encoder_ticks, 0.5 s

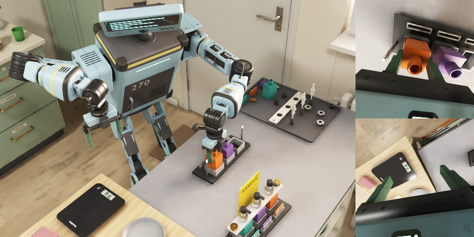R joints 9 125 25 116 122 -81 35, 403 -362 324, 0 0 -100, 0 100 0, 110. L joints 104 15 -88 80 -99 87 -98, 538 43 94, 0 -1 -100, -30 95 -1, 51. Torso joints 427. Base. Camera 1574 -738 1362, -67 40 -63, 55 83 -6
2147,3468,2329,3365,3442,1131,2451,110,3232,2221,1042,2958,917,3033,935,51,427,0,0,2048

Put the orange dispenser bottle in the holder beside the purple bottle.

2147,3468,2329,3364,3442,1131,2451,110,3223,2219,1036,2953,909,3024,933,41,427,0,0,2048
